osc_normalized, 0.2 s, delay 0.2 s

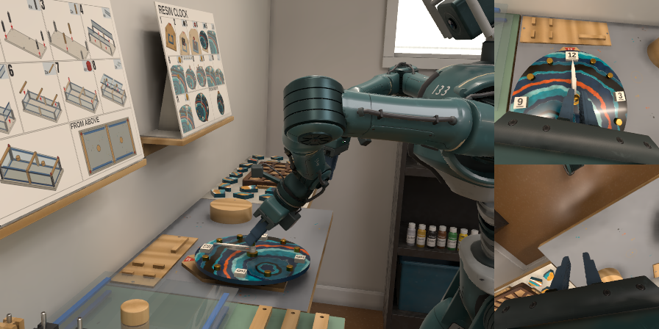R 354 -271 139, 18 -6 -98, 29 96 0, 24. L 475 78 76, 59 -15 -80, -25 -97 0, 11. Base. Camera 242 1115 482, 23 -95 -22, -97 -24 2

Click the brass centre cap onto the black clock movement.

[0.000, 0.000, 0.000, 0.000, 0.000, 0.000, 0.56, -0.001, 0.002, 0.010, 0.000, 0.000, 0.000, 0.57, 0.000, 0.000, 0.000]
